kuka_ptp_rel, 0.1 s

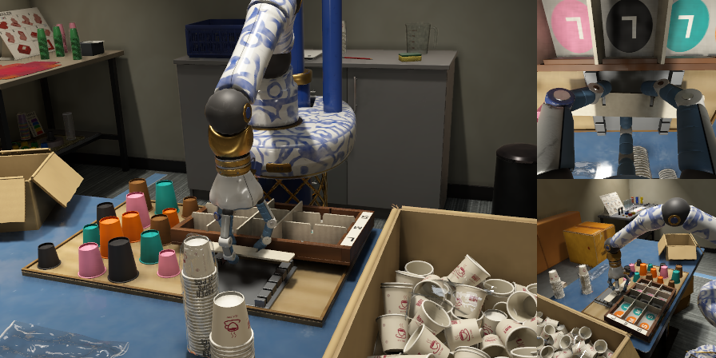R joints -17 56 -26 76 26 58 -62, 610 19 59, -6 2 -100, 68 73 -3, 45, tips 0 -30 146, 25 15 146, -28 16 146. Torso joints 500. Base. Camera 1575 227 546, -93 -15 -34, -14 99 -4

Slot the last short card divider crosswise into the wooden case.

PTP_REL {A1 -0.88, A2 -1.40, A3 -0.72, A4 0.93, A5 0.17, A6 0.67, A7 2.82}
GRIP(35.0)
SET_middle({middle_x 1.1, middle_y -0.9, middle_z 0.4})
